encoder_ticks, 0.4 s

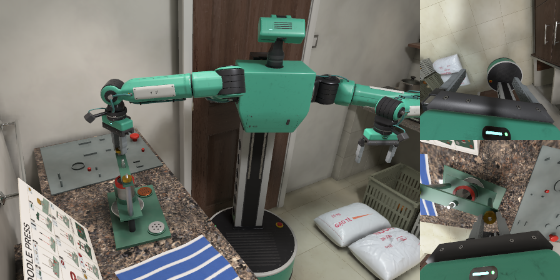R joints 113 -3 95 97 69 83 -49, 449 -620 239, 1 0 -100, -68 -73 0, 29. L joints 84 68 -72 126 96 -102 58, 448 318 188, 0 0 -100, 0 -100 0, 110. Torso joints 682. Base. Camera 1448 -392 814, -88 7 -47, 7 100 3
3329,2017,3131,3156,2828,2995,1485,29,3009,2824,1228,3482,3139,893,2710,110,682,0,0,2048

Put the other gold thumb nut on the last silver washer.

3327,2018,3133,3157,2830,2993,1484,0,3009,2824,1228,3482,3139,893,2710,110,682,0,0,2048
